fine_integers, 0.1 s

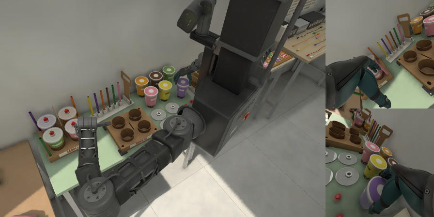R 416 -342 130, 0 0 -100, 82 57 0, 82, tips 16 -1 125, 21 96 126, 4 96 125, -13 92 121. L 450 364 223, 0 0 -100, -94 34 0, 89, tips 14 5 124, 24 -98 126, 6 -99 125, -10 -40 66. Base. Camera -206 662 1151, 41 -53 -74, -75 -66 6
41589,-34236,12989,14502,27860,-78,8198,1591,-142,12514,2148,9552,12559,368,9559,12524,-1285,9211,12146,45048,36388,22254,-18072,25677,36,8880,1447,519,12428,2394,-9836,12566,612,-9886,12525,-994,-4001,6593,0,0,0

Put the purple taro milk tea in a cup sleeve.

41694,-34214,12998,14503,27850,-63,6698,1634,3454,12391,2044,7479,12670,391,8315,12474,-1211,8597,12153,45070,36389,22266,-18071,25676,34,8876,1462,545,12424,2393,-9840,12564,608,-9895,12522,-995,-4054,6539,2,-5,2
